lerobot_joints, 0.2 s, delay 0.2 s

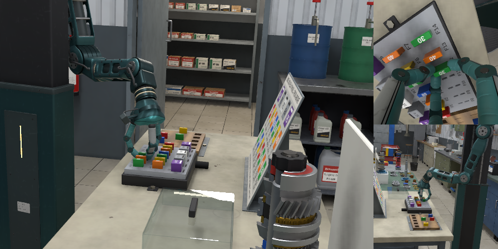R joints 113 9 88 -17 -60 -151, -107 -382 64, 1 -3 -100, 74 68 -1, 18, tips 0 -10 152, 27 16 151, -9 5 152. Torso joints 811. Base. Camera -1278 -896 480, 92 31 -25, 33 -94 5
{"j1.pos": 112.7, "j2.pos": 9.5, "j3.pos": 88.1, "j4.pos": -17.0, "j5.pos": -60.3, "j6.pos": -151.1, "grip.pos": 12, "thumb_x.pos": 0.0, "thumb_y.pos": -10.4, "thumb_z.pos": 151.5, "index_x.pos": 27.0, "index_y.pos": 15.6, "index_z.pos": 150.9, "middle_x.pos": -9.1, "middle_y.pos": 5.2, "middle_z.pos": 151.7, "t1.pos": 811.3, "forward.pos": 0.0, "left.pos": 0.0, "turn_left.pos": 0.0}

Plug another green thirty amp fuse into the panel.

{"j1.pos": 112.7, "j2.pos": 9.4, "j3.pos": 88.2, "j4.pos": -17.0, "j5.pos": -60.3, "j6.pos": -151.1, "grip.pos": 20, "thumb_x.pos": 0.0, "thumb_y.pos": -18.7, "thumb_z.pos": 151.6, "index_x.pos": 36.1, "index_y.pos": 20.6, "index_z.pos": 151.0, "middle_x.pos": -15.2, "middle_y.pos": 9.3, "middle_z.pos": 151.9, "t1.pos": 811.6, "forward.pos": 0.0, "left.pos": 0.1, "turn_left.pos": 0.0}
